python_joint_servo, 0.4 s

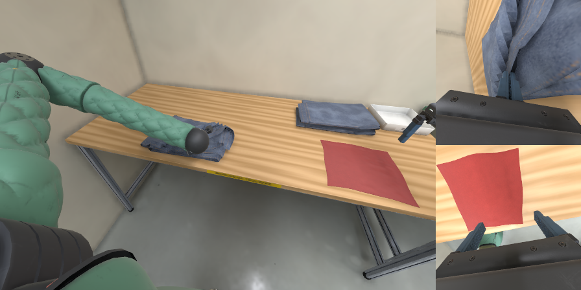R joints 94 67 -87 103 -87 96 -149, 748 -460 983, -1 0 -100, 10 -100 0, 105. L joints 104 58 -127 137 34 -103 41, 621 365 853, 55 60 -58, -39 -43 -81, 2. Torso joints 571. Base. Head 20 42. Camera 139 28 1336, 69 26 -67, 34 -94 0
right.servo_j([1.647, 1.161, -1.523, 1.795, -1.520, 1.680, -2.604])
right.gripper.move(0.105)
left.servo_j([1.816, 1.012, -2.213, 2.392, 0.594, -1.805, 0.714])
left.gripper.move(0.002)
torso.move(0.571)
base.move(0.000, 0.000, 0.000)
head.move(0.351, 0.732)

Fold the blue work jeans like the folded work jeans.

right.servo_j([1.645, 1.162, -1.524, 1.795, -1.521, 1.677, -2.604])
left.servo_j([1.798, 0.915, -2.103, 2.362, 0.819, -1.899, 0.840])
left.gripper.move(0.003)
torso.move(0.573)
